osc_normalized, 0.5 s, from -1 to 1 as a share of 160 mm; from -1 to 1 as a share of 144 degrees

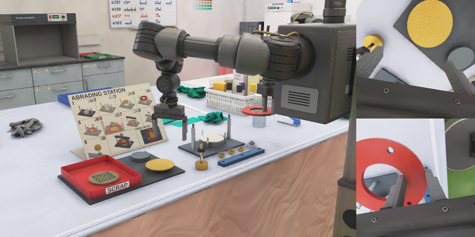R 407 -212 172, 0 0 -100, -100 6 0, 35. L 540 250 137, 0 0 -100, 90 44 0, 110. Base. Camera -500 1137 596, 72 -64 -28, -67 -74 -2

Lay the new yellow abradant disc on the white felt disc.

[0.000, 0.002, 0.000, 0.000, 0.000, 0.000, 0.58, -0.068, 0.469, -0.201, 0.000, 0.000, 0.000, -1.00, 0.000, 0.000, 0.000]
